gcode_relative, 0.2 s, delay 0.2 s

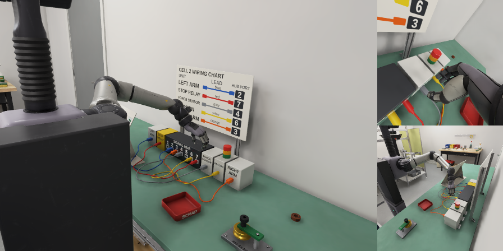R 166 -623 151, 5 -26 -96, -97 -25 2, 35, tips 12 16 105, 18 63 106, 3 63 105, -11 64 102. Base. Camera -574 106 585, 71 -63 -32, -65 -76 4

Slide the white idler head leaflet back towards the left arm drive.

G91 G1 X19.7 Y2.8 Z39.1 A-3.1 B1.1 C6.7 S34.7
